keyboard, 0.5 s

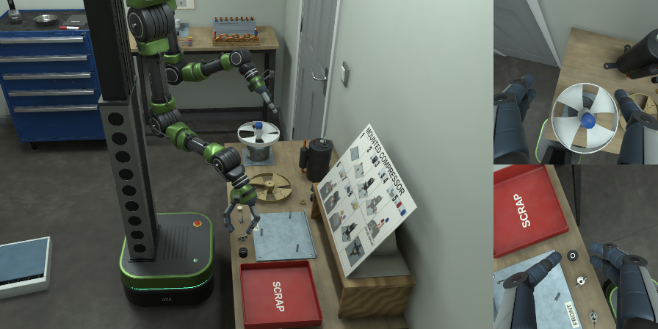R -15 1076 1117, -10 87 -49, -98 0 20, 42, tips 0 -30 145, 12 28 147, -12 28 147. L 111 947 1760, 52 85 11, 21 0 -98, 120, tips 0 69 146, 12 -68 147, -12 -68 147. Base. Camera 2017, 0 59 81, 100 -1 0

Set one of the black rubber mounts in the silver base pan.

R> w1 L> w1 B 1 -18 1.3
